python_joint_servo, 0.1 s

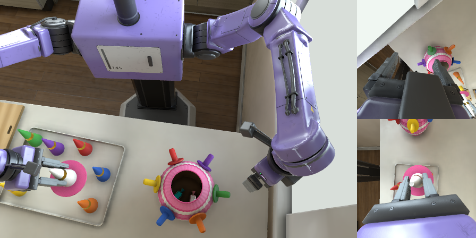R joints 125 41 75 82 106 103 -85, 527 -128 230, -4 48 -87, 100 8 -1, 33. L joints 161 29 16 69 8 -120 84, 509 378 293, 0 0 -100, 64 -77 0, 94. Torso joints 666. Base. Camera 642 190 927, -38 -3 -93, -5 100 -1
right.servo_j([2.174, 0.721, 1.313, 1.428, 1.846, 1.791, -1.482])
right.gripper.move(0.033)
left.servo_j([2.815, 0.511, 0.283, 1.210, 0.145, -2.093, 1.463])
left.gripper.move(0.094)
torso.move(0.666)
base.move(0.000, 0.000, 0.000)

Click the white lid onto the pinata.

right.servo_j([2.169, 0.590, 1.364, 1.429, 1.866, 1.655, -1.204])
right.gripper.move(0.024)
left.servo_j([2.815, 0.512, 0.283, 1.210, 0.145, -2.093, 1.463])
base.move(0.000, 0.000, -0.001)
